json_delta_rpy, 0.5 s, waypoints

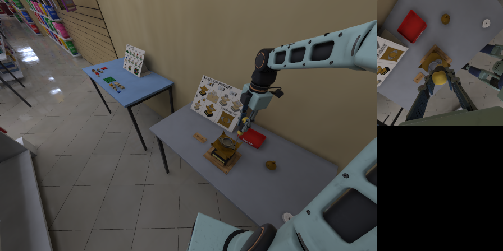R 480 68 318, -1 0 -100, -84 -55 1, 31. Base. Camera -4 162 749, 66 23 -72, 34 -94 0

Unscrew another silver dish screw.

{"arm": {"position": {"x": -0.8, "y": 1.1, "z": -0.6}, "rotation": {"roll": -0.4, "pitch": -0.6, "yaw": -67.8}, "grip": 0.15}, "base": {"forward": -0.1, "left": 0.0, "turn_left": 0.0}}
